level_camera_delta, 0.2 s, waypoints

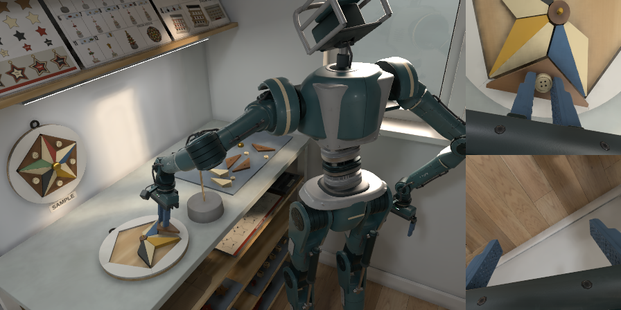R 630 1070 1209, -2 100 0, -60 -1 80, 110. L -300 779 974, -17 97 -14, -64 0 77, 20. Base. Camera 1700, -4 48 88, 100 8 0

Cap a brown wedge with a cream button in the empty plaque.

R500500501500500500500 L500517499500500500480 B500500500
